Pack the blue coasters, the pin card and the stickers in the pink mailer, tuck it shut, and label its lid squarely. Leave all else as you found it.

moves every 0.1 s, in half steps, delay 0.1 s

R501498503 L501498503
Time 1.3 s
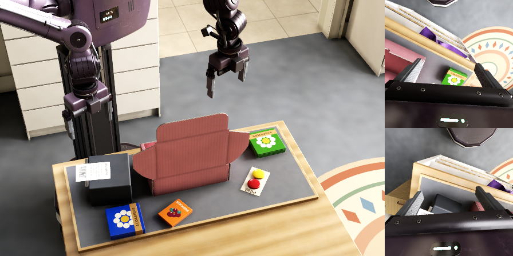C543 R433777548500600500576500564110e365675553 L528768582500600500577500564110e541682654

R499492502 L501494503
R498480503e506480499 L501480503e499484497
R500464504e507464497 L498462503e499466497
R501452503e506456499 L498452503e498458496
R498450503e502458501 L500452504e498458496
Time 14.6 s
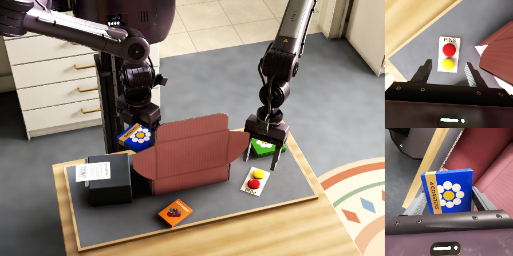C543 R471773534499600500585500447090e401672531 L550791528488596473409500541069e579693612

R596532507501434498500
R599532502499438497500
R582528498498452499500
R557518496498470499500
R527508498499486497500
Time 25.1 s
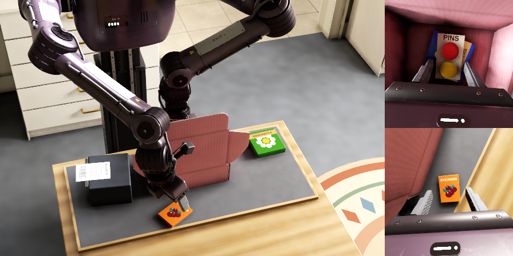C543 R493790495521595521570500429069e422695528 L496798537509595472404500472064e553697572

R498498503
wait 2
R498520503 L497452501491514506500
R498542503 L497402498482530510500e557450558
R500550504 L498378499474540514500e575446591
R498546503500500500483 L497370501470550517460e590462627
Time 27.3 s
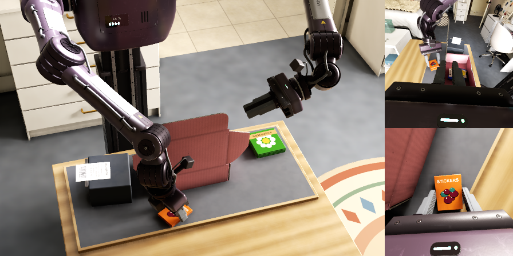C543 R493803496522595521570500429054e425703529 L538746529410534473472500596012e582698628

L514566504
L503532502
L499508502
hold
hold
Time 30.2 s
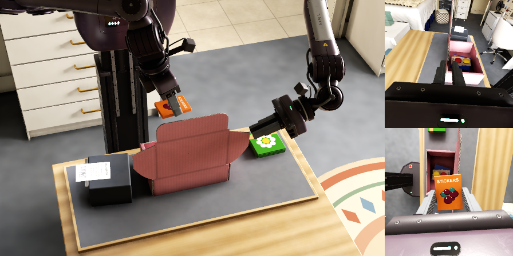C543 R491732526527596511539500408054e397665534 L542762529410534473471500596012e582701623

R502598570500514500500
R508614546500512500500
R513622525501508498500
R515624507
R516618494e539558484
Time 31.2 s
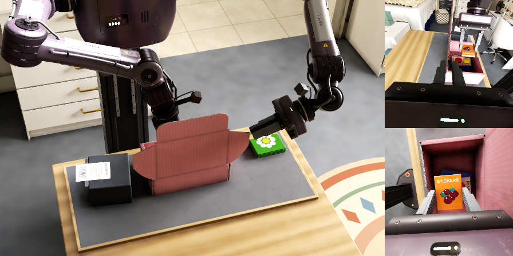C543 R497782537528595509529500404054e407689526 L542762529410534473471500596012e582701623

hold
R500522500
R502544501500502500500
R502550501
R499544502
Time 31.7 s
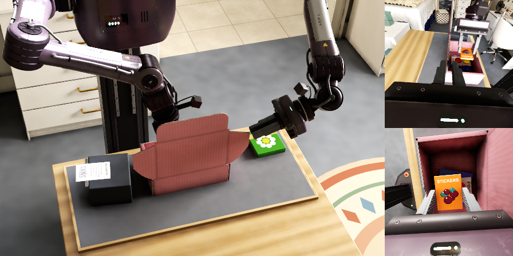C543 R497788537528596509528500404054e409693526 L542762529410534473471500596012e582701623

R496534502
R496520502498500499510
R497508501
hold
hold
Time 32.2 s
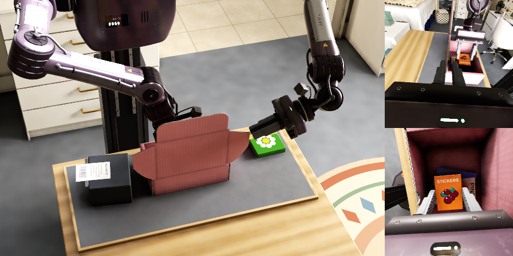C543 R497795537529595508528500404054e410696525 L542762529410534473471500596012e582701623

hold
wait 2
R496498502
hold
hold
R491456503
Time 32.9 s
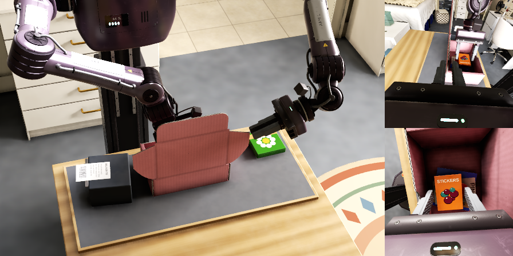C543 R497795537529596508528500404064e410697525 L542762529410534473471500596012e582701623

R478414508
R459396512502500494500
R441398514504500486460e404452509
R425408509509500475460e363464521
R419420505512500463460e330496538
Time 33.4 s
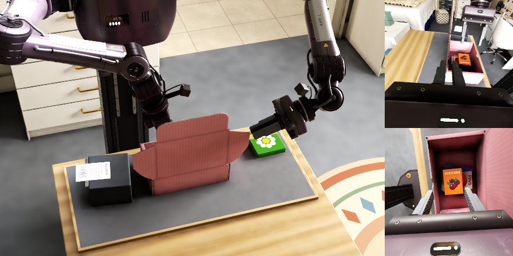C543 R487772539536593510528499404064e386684528 L542762529410534473471500596012e582701623

R417436489514500457500
R419452471513500454500
R423464453514498452460
R432476428516498449473
R447492404516500449500
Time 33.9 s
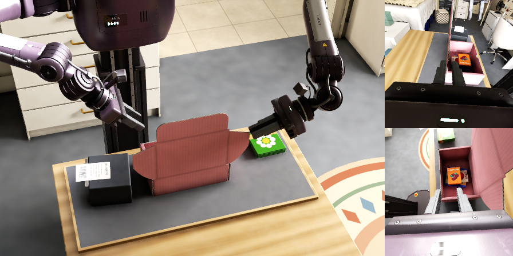C543 R467758533568571519528500404025e349693544 L542762529410534473471500596012e582701623

R471510391514500452500
R493522400512500460500
R511524431507500474500
R517518463503502485500
R509506489
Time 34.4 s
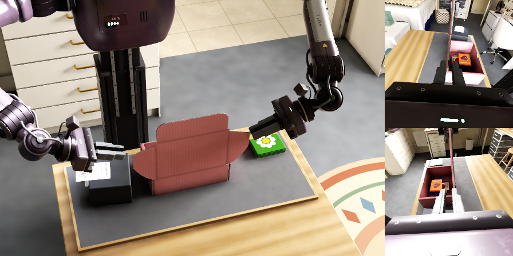C543 R462762506590535527528500404012e349705544 L542762529410534473471500596012e582701623

R501498503
hold
hold
hold
R500500500
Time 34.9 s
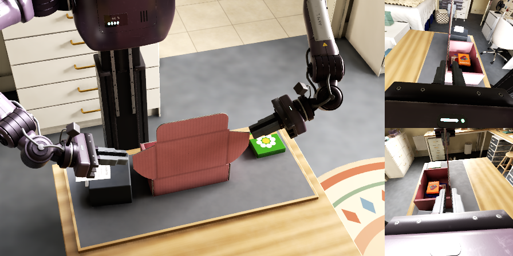C543 R462762506590534526527500404012e349706544 L542762529410534473471500596012e582701623

R500500500
R500500500
hold
hold
R518508509 L475506494
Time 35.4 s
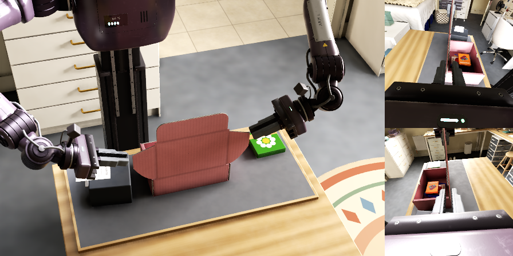C543 R463762505590534526527500404012e349706544 L542762529410534473471500596012e582701623

R540516516500498500500e529502478 L450516485
R552520519e537510469 L440522483
R554520516500502500500 L443520485500498500500
R541516514500518500500 L456514491500484500500
R524506511500538500500 L472508496498464499500
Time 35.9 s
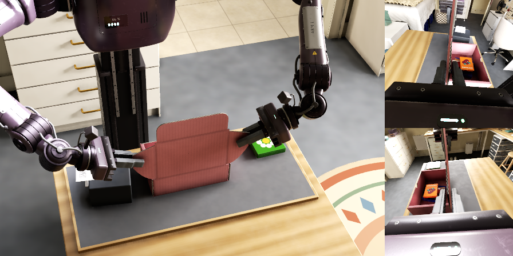C543 R474767508590534526528500404012e355708539 L531767525410534473471499596012e582704620

R508502510500560500500 L486502503498440499500
R498498506498576499500 L496496507500424500500
R495498504498580499500 L500496507500420500500
R494498501500572500500e501524506 L501496503500426500500
R497500498502554501500 L502500501500444500500
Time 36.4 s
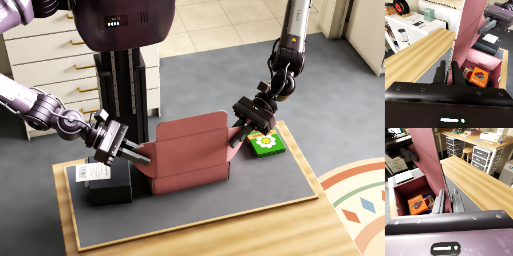C543 R477768510590534473471500404013e347714547 L527768525439534429424500565013e582706641

R499502497500536500540 L500502500500464500540
R498500499500518500540 L500500500500482500540
R498498503500504500540 L498498503499496502540
R498498503498500499540 L498498503499500502540
R498498503498500499540 L498498503500500500540
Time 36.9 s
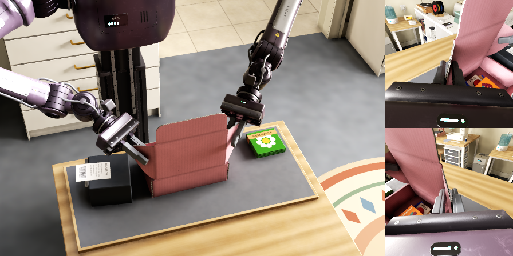C543 R476768510578535448445500417015e349718546 L527768525462534414408499540021e581706645

R501498503500500500537 L496498502501500498532
hold
hold
hold
hold
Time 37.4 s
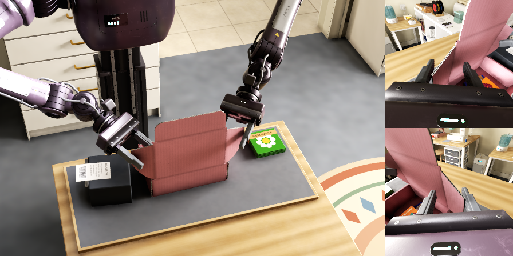C543 R477768510578535448445500417056e349718546 L527768525462535414408500540060e581706645

R499500502500496500520 L497500501500504500520
R506504499500476500500 L493504496498524499500
R514508497498452499500 L488506490498548499500
R519512496500432500500 L484512485500568500500
R519514496502420501500e537476464 L484516485502580501500e508504396
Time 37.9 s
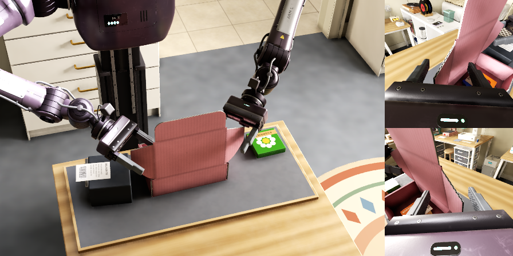C543 R478769510587534463461500408079e349716546 L526768524447534423418500557080e582706641

R517514496502416501500e562482447 L485514486502584501500
R513512501500420500500e580486442 L487510494500578500500
R509504520500450500500 L480504513500548500500
R507496540 L469496530
R512494555 L458494539
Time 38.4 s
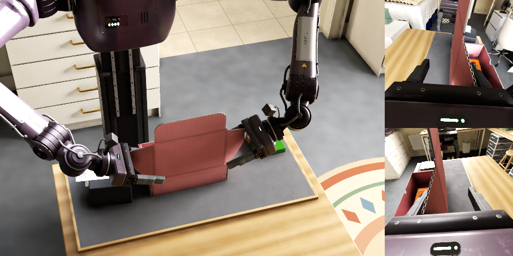C543 R483773509590535526527500404079e362711535 L522772520410534473471499596080e580706614

R522496555 L451496532
R532498539 L450500515500500500500
R538502527 L452502500
R536502518 L458502495
R529502514500500500500 L466502494498500499477
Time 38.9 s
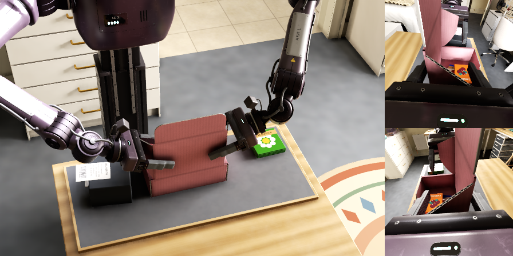C543 R490772521590535526528500404079e364713534 L510772527410534474472500596080e581707616

R516500513495500497500 L477500502494500498500
R502502511486500496500 L489502510488498497500
R496506517475500494500 L492506516477500492500
R494510520466500490500 L491510521464500489500
R495514523458500487500 L489514524458500487500
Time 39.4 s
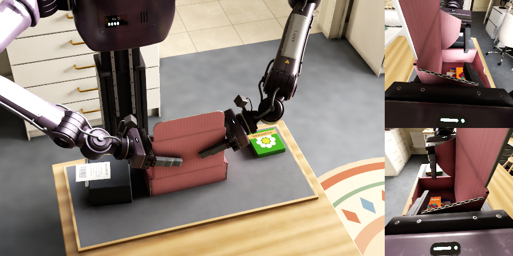C543 R493773523591534523528489404079e365714534 L506773527411534470472510595061e581707617

R495518523454500487500 L490518522454502487500
R497520519453498489500 L491520521454502487500
R496520517457498489500 L494522517458500487500
R497516512465500492500 L494518513467500488500
R495512508475500494500 L495514511477502492500
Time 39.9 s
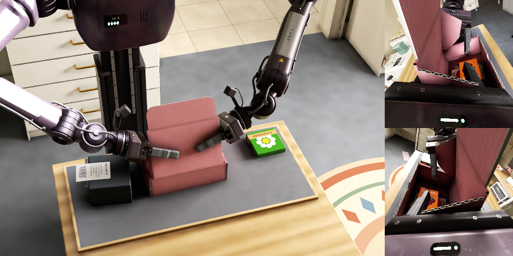C543 R492778528595529510524449418079e362717536 L504777532415529456475551582060e582709624

R497506505486500496500 L496508507488502497500
Re505496496 L497504505497500498500
hold
L498502503
R496494502502502501500
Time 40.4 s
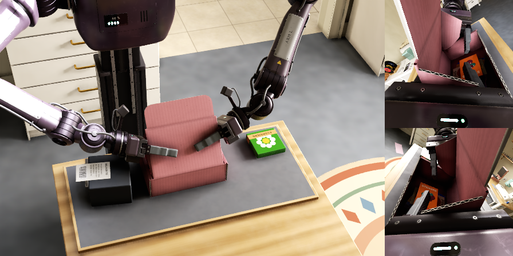C543 R491780529596527506522438424079e362718537 L504779533416527453477561576060e582710624

R486474510506510502500
R478448519509520504500
R480430527512528515500
R491422537513530525500
R507424548512524534500
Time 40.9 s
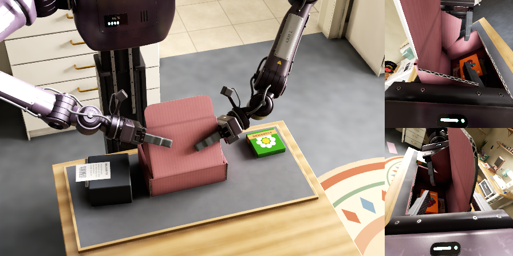C543 R488770533595532495514445418079e354714540 L504779533416527453477561576060e582710624

R520430553513516539500e551424457
R529440552516512541500
R533450545523510541500
R537462543529510540500
R541474543533512538500
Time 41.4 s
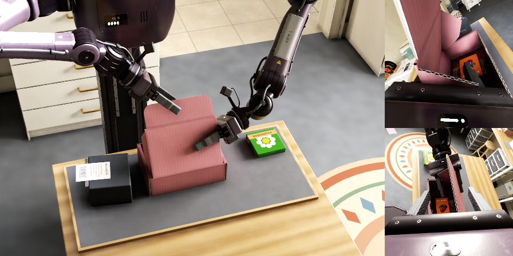C543 R494752546576564489518463409079e371692531 L504779533416527453478561576060e582711624

R533486541528510530500
R510502533514506516500
R492516528
R485526526
R489534524e514510497
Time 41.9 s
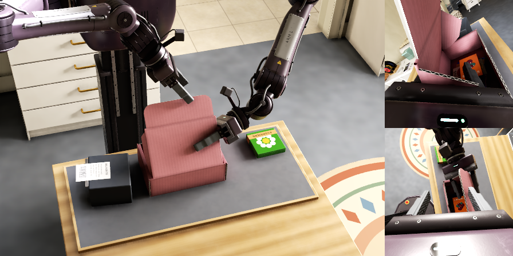C543 R500750556559581497517484403080e392682528 L504779533416527453478561576060e582711624

R491544521
R492550516
R496546507
R497536501
R497526498
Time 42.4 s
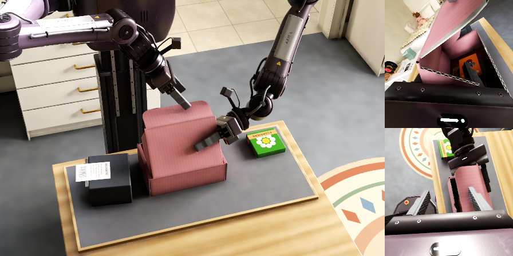C543 R499760560560580497517484403080e394686526 L504780533416526453477562575060e582711624

R497518498 L499496502501500498522
hold
hold
hold
hold
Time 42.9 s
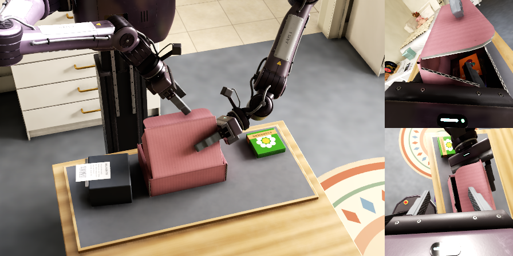C543 R499764560560580497517484403079e394689526 L504779533416526453477562575078e582710624

hold
L515496510502498497500
L556488527505494492500
L589476546515492491500
L598466558534492496500
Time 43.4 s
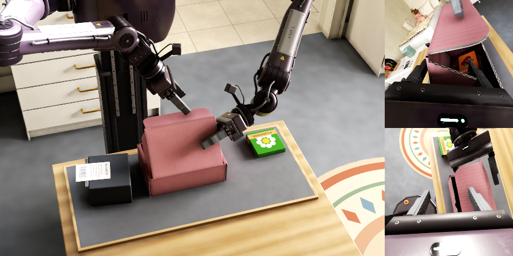C543 R499764560560580497517484403079e394689526 L510778536417530452478561576082e582708630

L584456540556494502500
L557450489574498510500
L532462440584500514484e509478379
L507492412581502514500e498482330
L491512404575502513500e474490315
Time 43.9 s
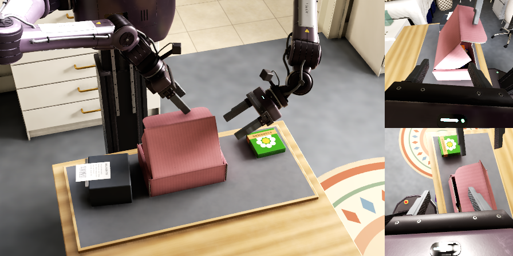C543 R499764560560580497517484403079e394689526 L530768536416549475473502596082e582701622

L470532417572500511500
L455546430570498509500
L441550448572496513500
L426544464576494523500
L418534487573498523500
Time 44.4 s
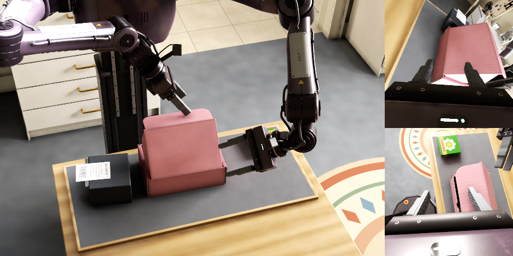C543 R499764559560580497517484403079e395689526 L520778515410542509477435573066e561709579

L419520519564508515500
L437506531547512509500
L470502521522506502500
hold
hold
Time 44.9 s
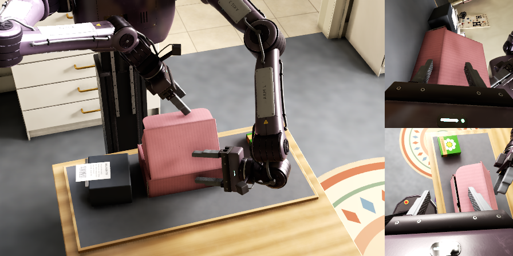C543 R499764560560580497517484403079e395689526 L505782518407524528488409539066e549716570

R505514496500506500500 L495500508487504499500
R507528493500508500500 L492500512477506495500
R507530490 L493500510482506495500
R505530489 L496500509488502497500
R503532488502502501500 L496500509488500497500
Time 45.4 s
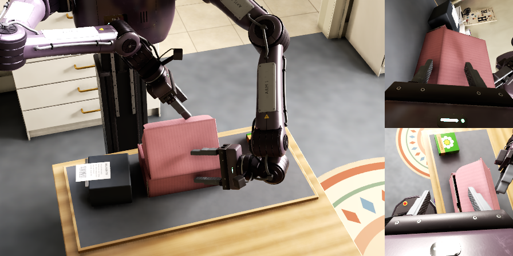C543 R500769558560580495513484402079e397692525 L504783519409530527487415550066e553713572

R503534492 L496500509483502496500
R502534497 L496500509479502496500
R499534502500500500500 L497502512477500495500
R498532506 L498502511477500495500
R497532508 L498502511477500495500
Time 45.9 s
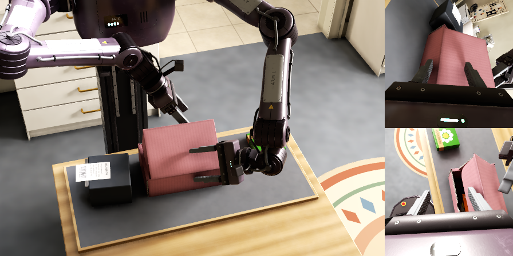C543 R500776557559580495513484402079e397697525 L504783520410538522483424563067e559711577

R497530508 L496502509477502495500
R497528508e506514499 L496502509480502494500
R497526508e507512497 L496502509482500495500
R496524507 L497502508483500496500
R498516503 L498500506489500498500
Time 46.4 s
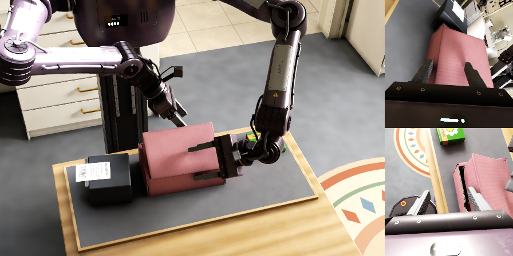C543 R499784561559580495513484402079e399702524 L504784522412546512480441578067e567710586

R498508499
hold
hold
R496488507 L497500505497502498500
R490472515 L497500508491502496500
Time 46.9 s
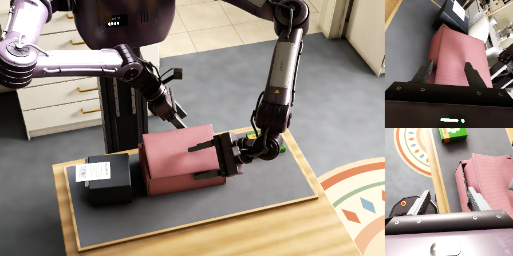C543 R499786561559580495513484402079e400702524 L504784522413547511479444580067e568710587

R477454514 L496502509482500495500
R460442510 L496508509471500493500
R438444496 L495510511466500490500
R425454483 L496510509466500490500
R425468476 L496510507472500492500
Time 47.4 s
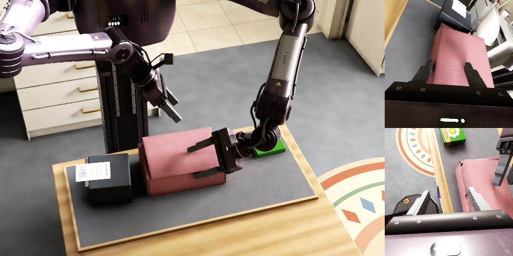C543 R489772562559580495513484402079e385693526 L503786523416554499477465591066e573709596

R436482473 L496508507478500493500
R455490481e434492524 L498506506486502496500
R473494490 L500504504492502497500
R488498497
hold
